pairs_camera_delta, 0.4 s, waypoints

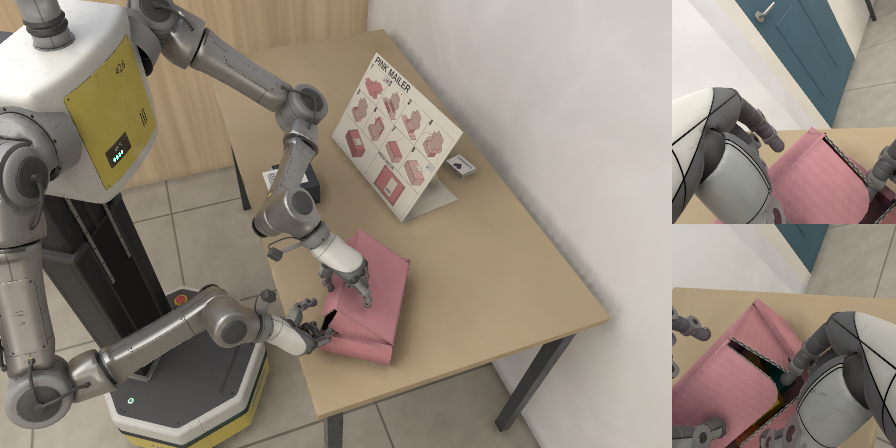R -31 199 1129, 49 -32 81, 58 81 -3, 30, tips 13 19 134, 16 82 135, 7 47 80, -11 44 71. L 28 154 1107, 15 71 69, -86 -25 45, 53, tips 11 -2 133, 16 -95 135, 7 -47 80, -11 -43 71. Base. Camera 1884, 0 -66 -75

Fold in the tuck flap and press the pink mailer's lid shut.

R: position x=+1 y=+5 z=+5 rotation rx=+0.8 ry=-0.7 rz=+0.7 grip=+6 thumb thumb_x=+0 thumb_y=-1 thumb_z=+0 index index_x=-4 index_y=+13 index_z=+0 middle middle_x=+0 middle_y=-1 middle_z=-1 ring ring_x=+0 ring_y=+0 ring_z=+0 | L: position x=+18 y=+7 z=+4 rotation rx=-3.9 ry=+5.2 rz=-4.7 grip=-15 thumb thumb_x=+1 thumb_y=-6 thumb_z=+1 index index_x=+0 index_y=+0 index_z=+0 middle middle_x=+0 middle_y=+0 middle_z=+0 ring ring_x=-1 ring_y=+0 ring_z=-1 | base forward=+0 left=+0 turn_left=+0.0
